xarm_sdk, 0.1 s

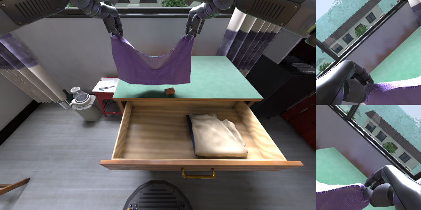R 730 -147 468, 29 6 -96, 94 18 29, 0, tips 21 51 120, 21 63 127, 4 48 122, -12 50 122, -27 52 109. L 733 183 470, 29 -6 -96, -93 20 -30, 0, tips 14 -50 120, 22 -60 126, 3 -57 125, -13 -51 121, -28 -53 109. Base. Head 0 39. Camera 171 0 632, 65 0 -76, 0 -100 0
right.set_servo_cartesian([729.8, -147.4, 468.3, 163.0, 0.0, 101.0])
right.set_gripper_position(0)
right.move_thumb(21.0, 50.8, 120.1)
right.move_index(21.3, 63.4, 127.2)
right.move_middle(3.9, 48.2, 122.0)
right.move_ring(-12.1, 50.4, 121.9)
right.move_little(-27.0, 52.1, 109.3)
left.set_servo_cartesian([732.8, 182.6, 469.8, -162.8, 0.3, -102.0])
left.set_gripper_position(0)
left.move_thumb(14.5, -50.2, 119.9)
left.move_index(21.7, -60.1, 126.3)
left.move_middle(3.2, -56.5, 124.9)
left.move_ring(-12.7, -51.5, 121.4)
left.move_little(-28.0, -52.9, 109.4)
base.move(0.0, 0.0, 0.0)
head.move(0.0, 39.0)

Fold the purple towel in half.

right.set_servo_cartesian([729.8, -147.5, 468.4, 163.1, 0.0, 101.0])
right.move_thumb(21.1, 80.1, 100.0)
right.move_index(19.2, 31.2, 112.9)
right.move_middle(4.9, 44.6, 119.4)
right.move_ring(-12.1, 50.8, 121.9)
right.move_little(-27.1, 52.0, 109.3)
left.set_servo_cartesian([732.8, 182.6, 470.0, -162.7, 0.3, -101.9])
left.move_thumb(21.0, -79.9, 99.9)
left.move_index(19.6, -33.1, 113.9)
left.move_middle(4.9, -44.3, 118.9)
left.move_ring(-12.7, -52.0, 121.4)
left.move_little(-28.0, -52.8, 109.4)
base.move(-0.1, -0.1, 0.0)
